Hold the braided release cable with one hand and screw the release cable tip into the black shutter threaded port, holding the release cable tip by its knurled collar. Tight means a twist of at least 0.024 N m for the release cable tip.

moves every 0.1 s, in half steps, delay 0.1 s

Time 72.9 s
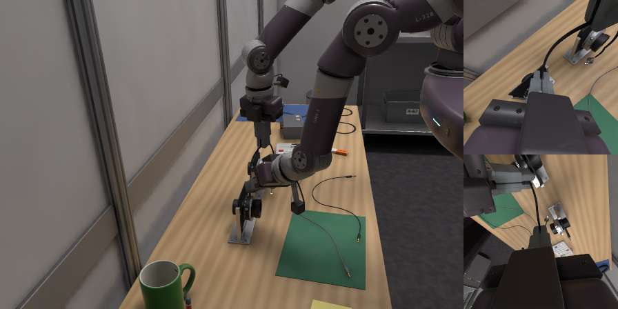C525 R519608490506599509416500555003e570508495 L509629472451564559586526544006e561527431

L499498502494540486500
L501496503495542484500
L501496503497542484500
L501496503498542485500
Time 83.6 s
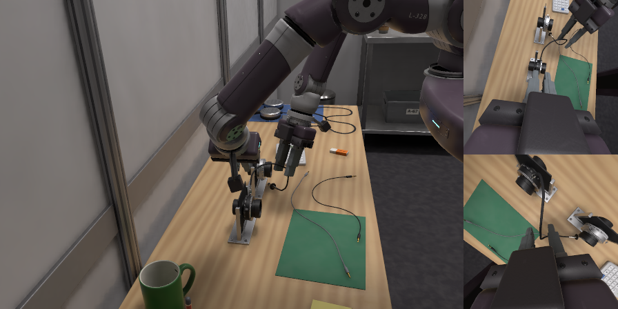C525 R531626485470593478440500580030e583512502 L505602450514573567598500481012e550514412

R521438515507500492500
R517446512509500484500
R515452507513500479500
R515454507516500476500
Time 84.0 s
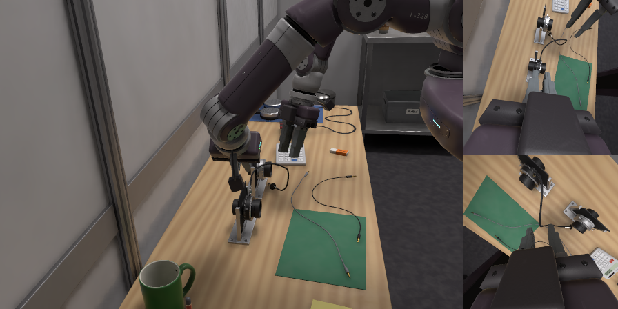C525 R535613488477596483440500580030e582499502 L505602450513573567598500481012e550514412

R518452510518500474500
R519448514520500475500
R517448514520500477500
R510466509513500485500
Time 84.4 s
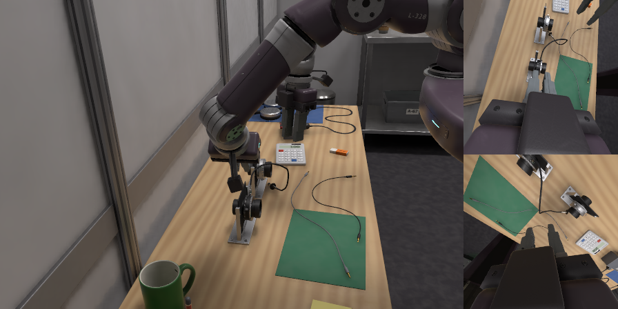C525 R538603490495600496440500580030e582490499 L505602450514573567598500481012e550514412

R503486505504500493500
R501498503
hold
hold
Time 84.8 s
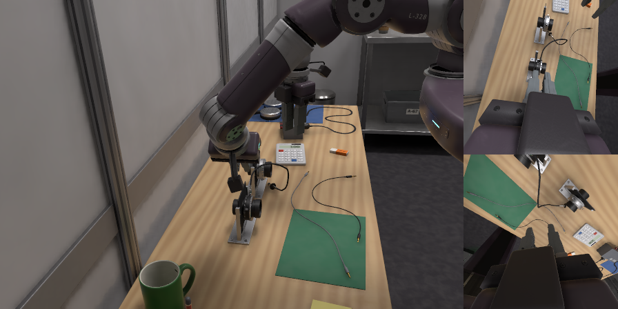C525 R538600491500600500440500580030e583489498 L505602450514573567598500481012e550514412

hold
R504498501 L506496502
R505498504 L505496504
L503498503
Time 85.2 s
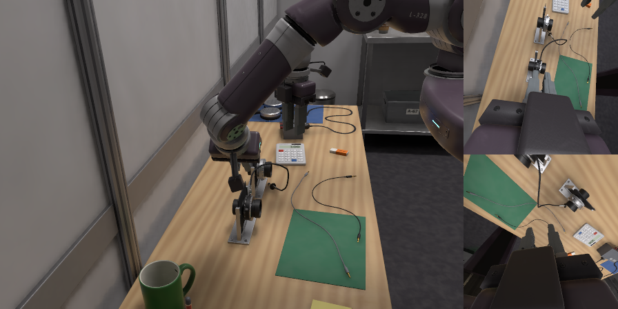C525 R538600491500600500440500580030e583489498 L505602450513573567598500481012e550514412

hold
hold
hold
hold
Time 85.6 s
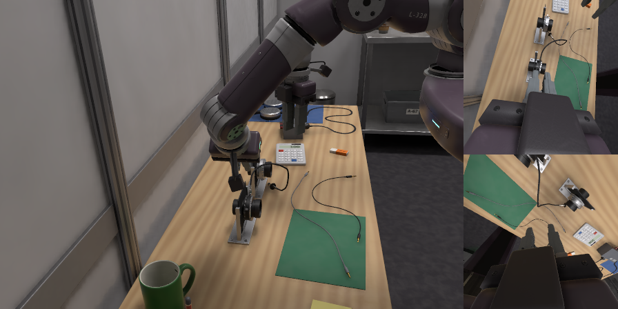C525 R538600491500600500440500580030e583489498 L505602450514573567598500481012e550514412

hold
hold
hold
hold
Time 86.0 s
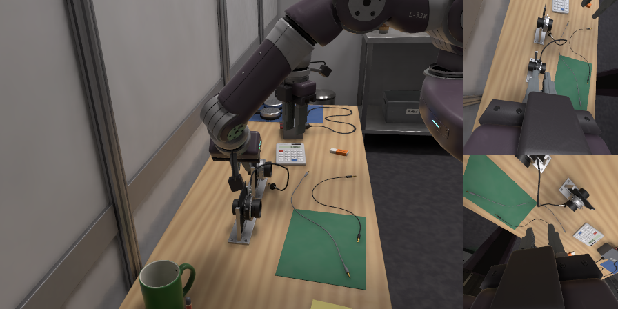C525 R538600491500600500440500580030e583489498 L505602450514573567598500481012e550514412

done
